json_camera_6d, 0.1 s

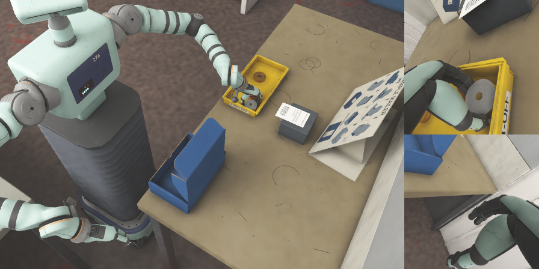R -258 307 1025, 7 57 82, 100 0 -8, 62, tips 13 2 105, 18 76 106, 4 77 105. L 200 -131 1474, -1 56 83, -97 19 -14, 43, tips 12 -11 104, 18 -68 105, 3 -65 104. Base. Camera 2063, 0 -56 -83
{"right": {"position": [-0.258, 0.307, 1.025], "rotation": [0.049, -0.822, 0.567, 0.996, 0.001, -0.084], "gripper": 0.062, "thumb": [0.013, 0.002, 0.105], "index": [0.018, 0.076, 0.106], "middle": [0.004, 0.077, 0.105]}, "left": {"position": [0.200, -0.131, 1.474], "rotation": [0.234, 0.808, -0.541, -0.972, 0.191, -0.136], "gripper": 0.043, "thumb": [0.012, -0.011, 0.104], "index": [0.018, -0.068, 0.105], "middle": [0.003, -0.065, 0.104]}, "base": [0.000, 0.000, 0.000]}

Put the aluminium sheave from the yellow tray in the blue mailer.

{"right": {"position": [-0.257, 0.307, 1.025], "rotation": [0.049, -0.822, 0.567, 0.996, 0.001, -0.084], "gripper": 0.062, "thumb": [0.013, 0.002, 0.105], "index": [0.017, 0.076, 0.105], "middle": [0.004, 0.077, 0.105]}, "left": {"position": [0.200, -0.158, 1.432], "rotation": [0.229, 0.809, -0.542, -0.973, 0.187, -0.133], "gripper": 0.028, "thumb": [0.014, -0.027, 0.102], "index": [0.017, -0.054, 0.103], "middle": [0.003, -0.063, 0.104]}, "base": [0.000, 0.000, 0.000]}
